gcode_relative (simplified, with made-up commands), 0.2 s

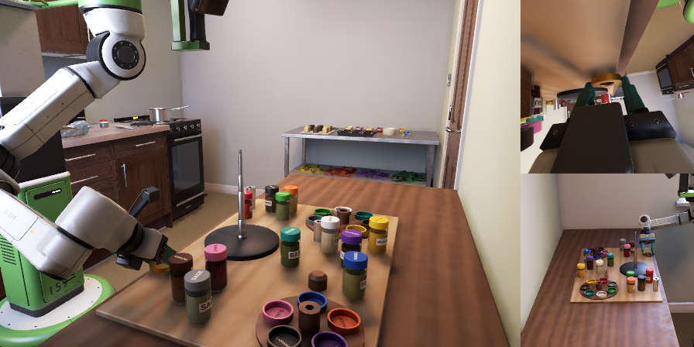R 558 -158 40, -5 73 -69, -100 -7 0, 51. Base. Camera 1017 -684 386, -39 89 -24, 92 40 -1

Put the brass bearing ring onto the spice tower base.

G91 G1 X2.0 Y3.7 Z33.2 A0.0 B0.0 C-0.8 S41.3
